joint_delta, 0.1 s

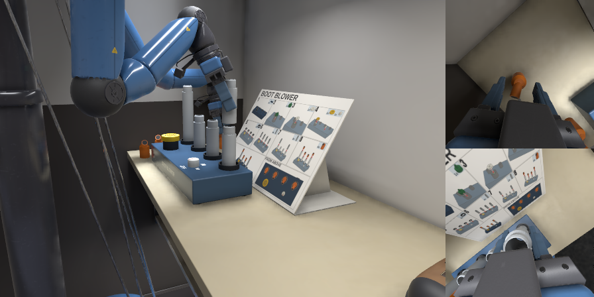R joints -28 -13 139 -23 -110 48, 368 -158 242, 37 -23 -90, -52 -85 0, 41. L joints 15 24 66 14 -85 -69, 594 296 80, 14 -20 -97, -81 -59 0, 60. Torso joints 786. Base. Camera -45 -890 330, 46 86 -24, 88 -47 1

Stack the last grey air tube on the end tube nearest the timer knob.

R500488483505528512490 B500500500
